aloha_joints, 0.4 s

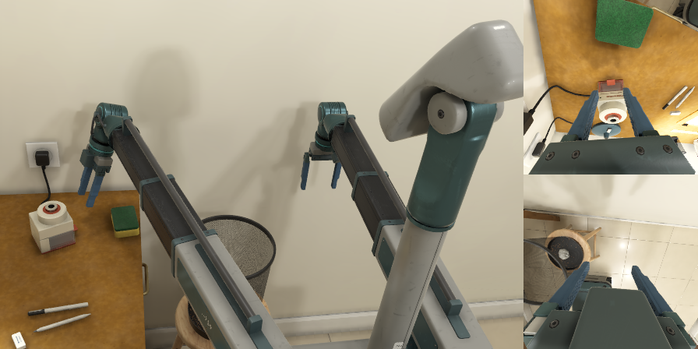R joints 0 153 189 0 -90 0, 793 -169 851, 0 0 -100, 0 -100 0, 80. L joints 17 179 198 -20 -92 96, 760 478 865, -14 31 -94, -92 -40 0, 46. Torso joints 601. Camera -563 353 1917, 78 -20 -59, -18 -98 10
[0.304, 0.179, 0.198, -0.348, -1.608, 1.673, 0.58, -0.001, 0.153, 0.189, 0.000, -1.571, 0.001, 1.00, 0.601]

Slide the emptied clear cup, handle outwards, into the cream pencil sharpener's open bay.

done
